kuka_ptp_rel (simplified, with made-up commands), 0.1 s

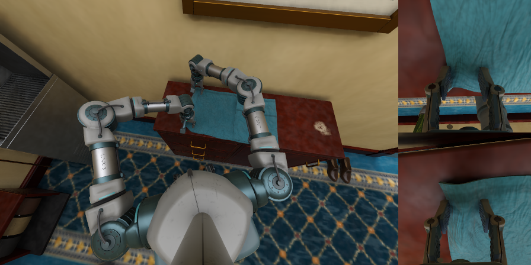R joints 99 17 -111 52 -75 77 -119, 654 -167 859, 0 0 -100, -48 -88 0, 43. L joints 107 6 -113 96 101 -67 55, 436 -52 858, 0 -1 -100, -49 -87 0, 42. Torso joints 300. Base. Head -16 68. Camera 91 -16 1578, 36 -10 -93, -28 -96 0

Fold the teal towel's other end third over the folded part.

R: GRIP(41.9)
L: GRIP(40.7)
